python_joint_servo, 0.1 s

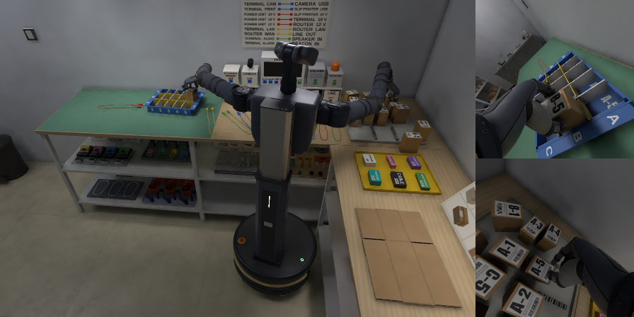R joints 72 29 -32 43 15 -99 67, 686 -460 163, -5 17 -98, 25 -95 -17, 4, tips 15 33 125, 16 61 125, 7 43 74, -10 40 66, -21 39 59. L joints 90 65 -109 43 57 -72 89, 491 785 117, -4 15 -99, 16 -97 -16, 48, tips 15 -14 124, 24 -78 125, 6 -78 125, -10 -42 56, -22 -41 51. Torso joints 683. Base. Camera -1213 -292 1091, 72 31 -62, 38 -93 -3
right.servo_j([1.265, 0.503, -0.561, 0.758, 0.268, -1.727, 1.171])
right.gripper.move(0.004)
right.move_thumb(0.015, 0.033, 0.125)
right.move_index(0.016, 0.061, 0.125)
right.move_middle(0.007, 0.043, 0.074)
right.move_ring(-0.010, 0.040, 0.066)
right.move_little(-0.021, 0.039, 0.059)
left.servo_j([1.575, 1.126, -1.906, 0.751, 0.990, -1.260, 1.562])
left.gripper.move(0.048)
left.move_thumb(0.015, -0.014, 0.124)
left.move_index(0.024, -0.078, 0.125)
left.move_middle(0.006, -0.078, 0.125)
left.move_ring(-0.010, -0.042, 0.056)
left.move_little(-0.022, -0.041, 0.051)
torso.move(0.683)
base.move(0.000, 0.000, 0.000)

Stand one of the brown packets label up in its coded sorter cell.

right.servo_j([1.264, 0.504, -0.560, 0.760, 0.269, -1.728, 1.170])
right.gripper.move(0.005)
right.move_index(0.015, 0.061, 0.126)
right.move_ring(-0.010, 0.040, 0.065)
left.servo_j([1.533, 1.114, -1.900, 0.732, 0.998, -1.233, 1.579])
left.gripper.move(0.033)
left.move_thumb(0.016, -0.040, 0.119)
left.move_index(0.023, -0.066, 0.123)
left.move_middle(0.006, -0.065, 0.122)
left.move_little(-0.021, -0.041, 0.051)
